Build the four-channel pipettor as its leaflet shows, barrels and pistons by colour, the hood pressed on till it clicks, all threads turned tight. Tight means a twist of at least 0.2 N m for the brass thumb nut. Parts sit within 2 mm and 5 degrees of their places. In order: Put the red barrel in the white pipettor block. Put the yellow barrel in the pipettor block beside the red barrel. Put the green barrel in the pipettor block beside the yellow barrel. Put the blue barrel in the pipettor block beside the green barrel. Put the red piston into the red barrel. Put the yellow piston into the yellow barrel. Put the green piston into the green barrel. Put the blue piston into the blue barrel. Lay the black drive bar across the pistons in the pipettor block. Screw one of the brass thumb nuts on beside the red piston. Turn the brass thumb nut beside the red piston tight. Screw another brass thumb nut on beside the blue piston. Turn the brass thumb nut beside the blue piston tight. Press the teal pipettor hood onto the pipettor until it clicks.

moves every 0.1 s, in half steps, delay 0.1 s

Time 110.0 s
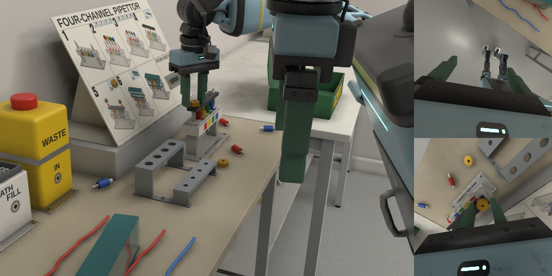C522 R497592531500600500442500419034e571540554 L521547363500600500511500599110e549498291

R500500500499390498500
R500500500500392500500
R500500500500390500500e500502500
R500500500499388498500
R500500500499388498500
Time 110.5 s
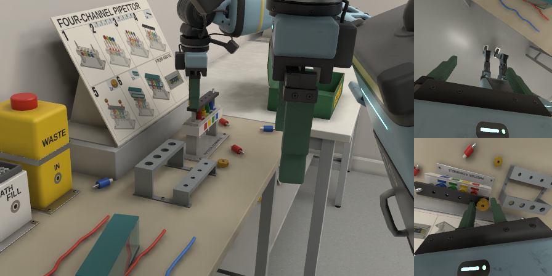C522 R497592531500600500539500408034e570540554 L521547363500600500511500599110e549498291

R500500500497390499500e502496499
R500500500497390499500
R500498500500390500500
R500500500500390500500
R500500500499390498500
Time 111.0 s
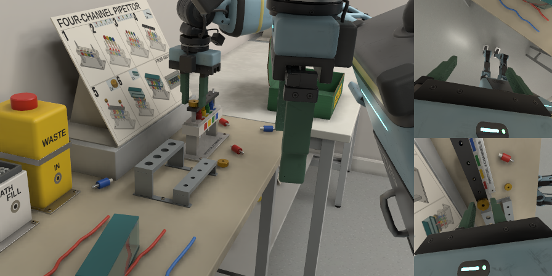C522 R497592531500600500597500475034e571540554 L521547363500600501511500599110e549498290

R500500500499390498500e502496499
R500500500499388498500
R500500500500390500500
R500500500497390499500
R500500500499388498500
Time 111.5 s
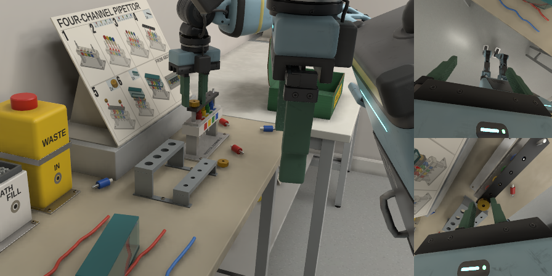C522 R497592531500600500565500576034e570541554 L521547363500600501511500599110e549499291

R500500500500398500500e500500500
R500502500500436500500
R500500500500476500500
hold
hold
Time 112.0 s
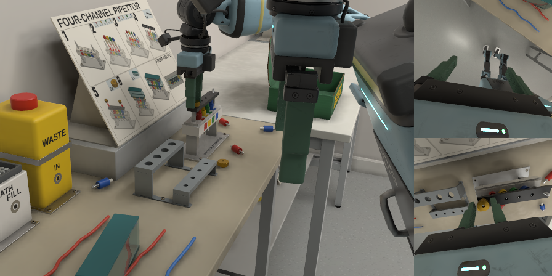C522 R497592531500600500531500595034e570541554 L521547363500600500511500599110e549498291

R500500500500500500466
hold
hold
hold
R499500498500508500500
R499500498500544500500
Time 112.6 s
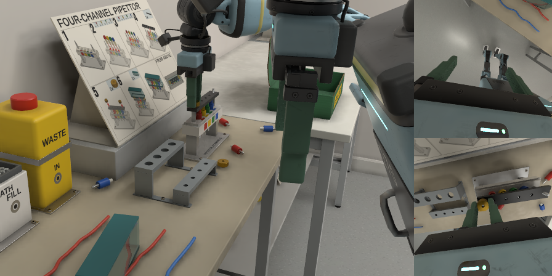C522 R497592531500600500531500595024e570541554 L521547363500600500511500599110e549498291

R499500498500584500500
R499500498500604500500e499494498
R499500498501608502500
R499500498501606502500
R499500498501606502500
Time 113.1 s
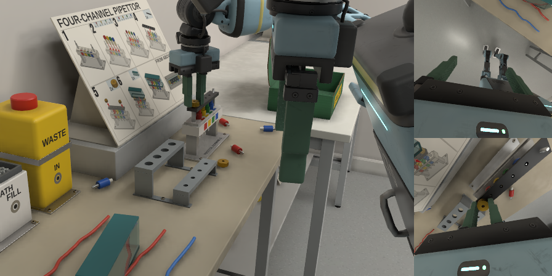C522 R497592531500600500590500544024e570541554 L521547363500600500511500599110e549498291

R499500498501608502500e499494498
R499500498501608502500
R499498498501608502500
R497498499501608502500
R497498499501608502500e502494499
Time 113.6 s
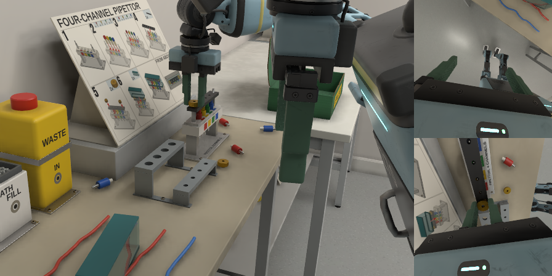C522 R497592531501600500586499449024e571540554 L521547363500600500511500599110e549498291

R497498499501608502500
R497498499503606501500
R497498499503606501500
R497498499503608503500e502494499
R497498499503608503500
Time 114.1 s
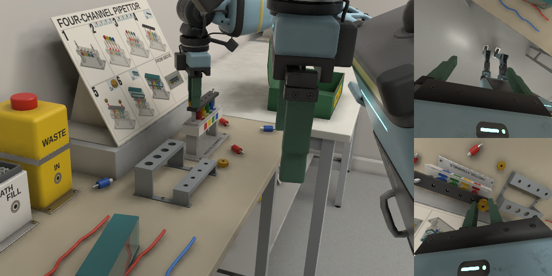C522 R497592531501600499494499400024e571539554 L521547363500600500511500599110e549499291

R497498499503606501500
R497498499503606501500
R497498499503608501500e499492498
R498498501503608501500
R498498501503606501500
